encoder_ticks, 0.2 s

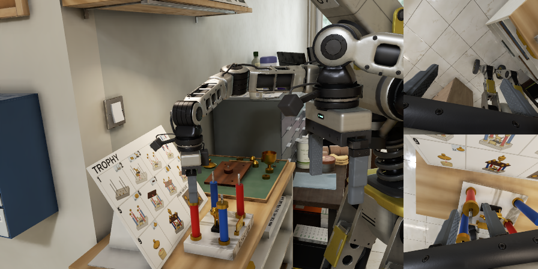R joints 94 6 -103 63 100 -80 62, 525 -11 156, 0 0 -100, -11 -99 0, 42. L joints 139 77 -119 117 -72 102 -140, 342 344 305, 0 0 -100, 0 -100 0, 110. Torso joints 437. Base. Camera 629 843 535, -15 -96 -25, -98 17 -6
3122,2119,874,2767,3183,1132,2755,42,3631,2920,689,3381,1228,3206,451,110,437,0,0,2048

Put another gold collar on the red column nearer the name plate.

3160,2136,901,2789,3198,1088,2762,42,3631,2920,689,3382,1228,3206,451,110,437,0,0,2048
